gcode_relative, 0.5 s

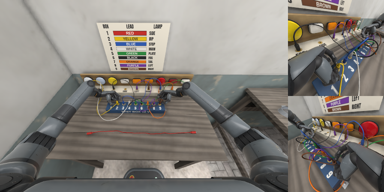R 561 -120 72, -43 58 -69, 86 49 -12, 0, tips 14 34 109, 25 56 110, 6 45 63, -14 42 57. L 567 198 54, -45 -55 -70, -85 50 16, 1, tips 16 -32 108, 25 -55 109, 6 -45 63, -14 -42 57. Base. Head 0 49. Camera 126 -1 631, 66 0 -75, 0 -100 0

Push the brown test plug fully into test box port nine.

T1 G91 G1 X10.8 Y9.8 Z0.1 A-0.3 B5.1 C0.0 S0.0
T2 G91 G1 X1.0 Y-0.7 Z9.5 A0.0 B0.0 C0.0 S4.7
T2 M100 (thumb) -4.5 25.9 13.3
T2 M100 (index) 1.9 -20.5 14.0
